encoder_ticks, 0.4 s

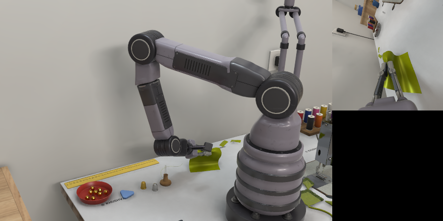R joints 12 73 126 -81 61 74, 189 -216 818, -46 -79 -41, -35 58 -73, 2. Camera 52 919 1400, 22 -91 -36, -97 -24 2
2183,2884,3481,1127,2747,2892,2

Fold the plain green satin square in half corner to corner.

2119,2962,3455,1161,2820,3096,5
